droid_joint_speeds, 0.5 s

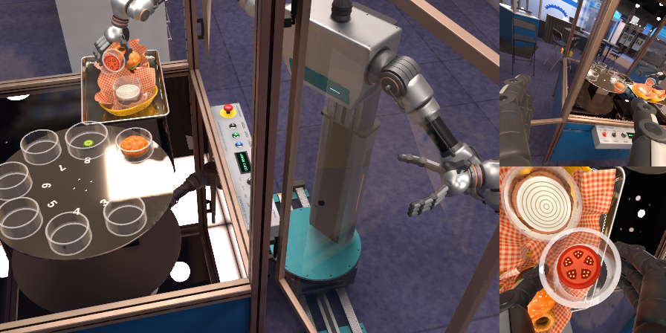R joints 53 97 -58 103 84 -65 27, 481 -716 1140, 33 -11 -94, 89 -28 35, 86, tips 0 -55 145, 23 46 147, 0 49 146, -23 47 147. L joints -9 49 55 99 -60 84 -124, 416 527 1335, 71 -69 -14, -64 -72 28, 126, tips 0 76 145, 23 -74 147, 0 -74 147, -23 -74 147. Torso joints 839. Base. Camera 1457 949 2404, -52 -49 -70, -70 71 2

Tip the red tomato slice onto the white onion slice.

[-0.20, -0.02, -0.11, 0.43, -1.02, -0.14, 0.63, 0.44, 0.000, 0.000, 0.000, 0.000, 0.000, 0.000, 0.000, 0.000, 0.000, 0.000, 0.000, 0.000, 0.00, 0.00, 0.00, 0.00, 0.00, 0.00, 0.00, 0.00, 0.000, 0.000, 0.000, 0.000, 0.000, 0.000, 0.000, 0.000, 0.000, 0.000, 0.000, 0.000, 0.001, 0.000, 0.000, 0.000]
